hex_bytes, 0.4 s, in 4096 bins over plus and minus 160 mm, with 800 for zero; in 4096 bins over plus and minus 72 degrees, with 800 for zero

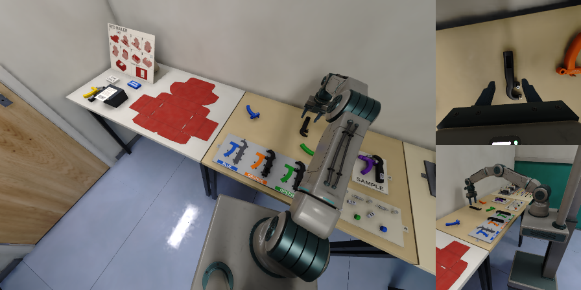R 510 672 624, 0 100 -1, 86 -1 -52, 58. Base. Camera 1563, 0 84 55, 100 0 0

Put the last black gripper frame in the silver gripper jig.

84180C819800800800797800800800
